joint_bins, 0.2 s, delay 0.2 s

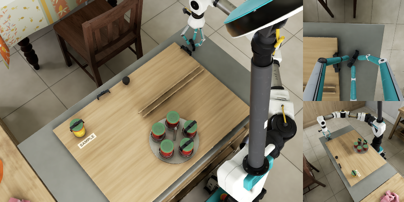R joints 114 47 -90 52 -89 97 -56, 740 -403 35, 0 0 -100, -48 -88 0, 34, tips 0 -23 200, 20 12 199, -20 11 199. Torso joints 148. Base. Camera 33 515 1461, 36 -32 -88, -67 -75 0

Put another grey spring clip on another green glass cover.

128 128 128 128 128 128 128 27 128 131 128 126 127 128 131 126 128 128 128 128 128
